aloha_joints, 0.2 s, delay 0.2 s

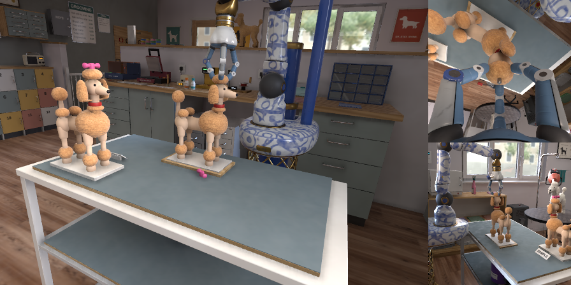R joints 9 -5 -7 109 1 72 -104, 398 -90 338, 8 1 -100, 3 100 1, 44, tips 0 -29 146, 26 16 146, -26 15 146. Torso joints 512. Base. Camera 1176 278 385, -85 -42 -31, -45 89 5
[0.158, -0.081, -0.116, 1.896, 0.021, 1.252, -1.823, 0.31, 0.000, -0.029, 0.146, 0.026, 0.016, 0.146, -0.026, 0.015, 0.146, 0.512, 0.000, 0.000, 0.000]

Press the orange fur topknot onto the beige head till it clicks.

[0.158, -0.082, -0.117, 1.884, 0.022, 1.272, -1.823, 0.35, 0.000, -0.033, 0.146, 0.029, 0.017, 0.146, -0.029, 0.017, 0.146, 0.512, 0.000, 0.000, 0.000]
